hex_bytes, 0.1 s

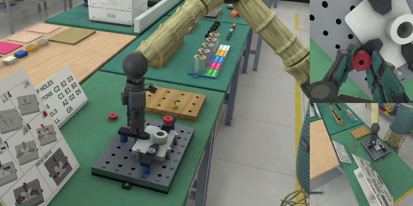R -48 699 1106, 1 100 0, 30 -1 -96, 34. Base. Camera 815, 1 48 88, 100 -3 0

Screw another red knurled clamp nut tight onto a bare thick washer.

8008008007FC7FEA79B9D800800800
